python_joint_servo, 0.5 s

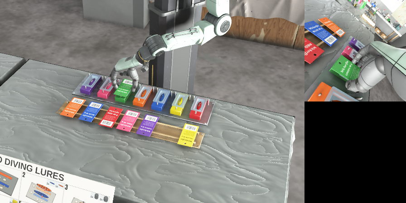R joints 89 -16 112 -33 -73 58, -9 -361 50, -4 -2 -100, -80 -60 4, 55, tips 20 17 149, 31 92 150, 8 91 150, -14 48 75. Torso joints 785. Base. Camera 1232 -1118 1113, -63 46 -62, 58 82 2
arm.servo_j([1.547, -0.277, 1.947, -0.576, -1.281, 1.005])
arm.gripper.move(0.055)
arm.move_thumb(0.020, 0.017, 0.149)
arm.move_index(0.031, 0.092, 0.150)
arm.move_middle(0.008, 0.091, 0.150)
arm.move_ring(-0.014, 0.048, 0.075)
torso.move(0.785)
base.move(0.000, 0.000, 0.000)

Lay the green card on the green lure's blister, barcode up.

arm.servo_j([1.547, -0.276, 1.914, -0.582, -1.254, 1.025])
arm.gripper.move(0.057)
arm.move_thumb(0.019, 0.016, 0.149)
arm.move_index(0.031, 0.093, 0.150)
arm.move_middle(0.008, 0.092, 0.150)
arm.move_ring(-0.014, 0.049, 0.075)
